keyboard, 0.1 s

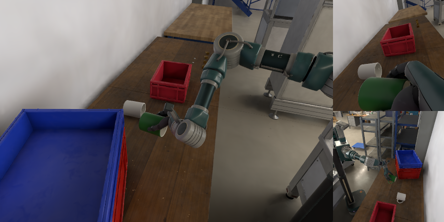R -14 528 625, -73 60 32, 36 -7 93, 68, tips 17 7 125, 21 88 126, 4 91 125, -13 89 122, -28 92 108. Camera 1558, 4 60 80, 100 -6 0

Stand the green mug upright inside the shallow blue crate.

> x15
